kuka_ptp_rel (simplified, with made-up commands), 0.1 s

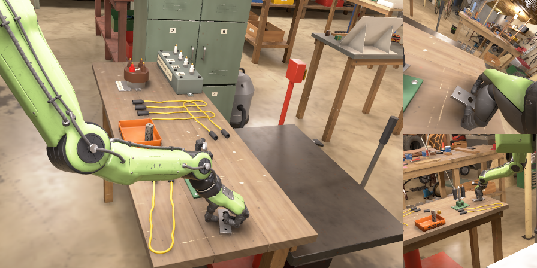R joints 8 27 61 -43 52, 477 -462 1, 3 3 -100, 65 -76 0, 20, tips 16 22 106, 17 71 108, 6 44 74, -10 40 66. Torso joints 902. Base. Camera -194 -836 705, 70 51 -50, 64 -76 12

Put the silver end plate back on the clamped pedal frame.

PTP_REL {A1 0.15, A2 -0.05, A3 -0.35, A4 0.21, A5 -0.08}
GRIP(16.9)
SET_index({index_x 0.6, index_y -1.9, index_z 0.0})
